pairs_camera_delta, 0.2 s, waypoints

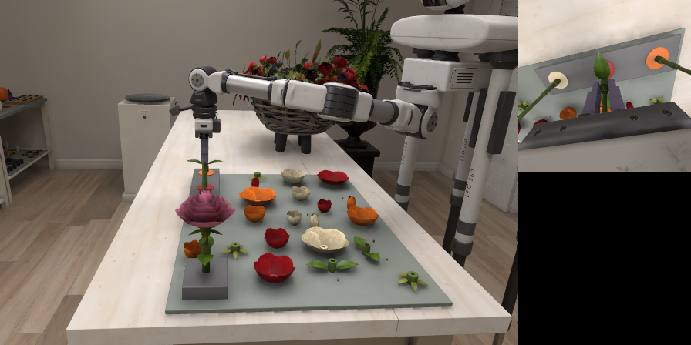R -158 -43 1146, -4 94 33, -10 -34 94, 15. Base. Camera 1381, 4 -94 -33

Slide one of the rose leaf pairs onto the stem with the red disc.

position x=+0 y=+0 z=+0 grip=+6 | base forward=+0 left=+0 turn_left=+0.0
